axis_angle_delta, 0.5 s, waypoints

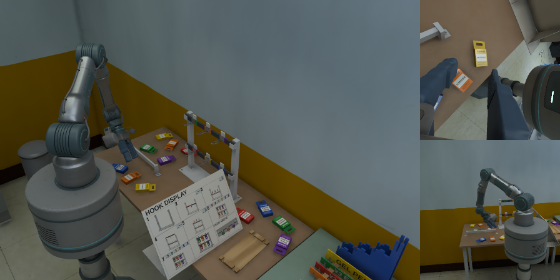R 406 84 159, -25 -56 -79, -88 -20 43, 62. Base. Camera -670 -999 1240, 73 41 -55, 50 -87 1

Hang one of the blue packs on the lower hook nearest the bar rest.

position: 3.2 13.8 -7.9; rotation: 0.12 -0.95 -0.28 24.8
base: 0.0 0.0 0.0
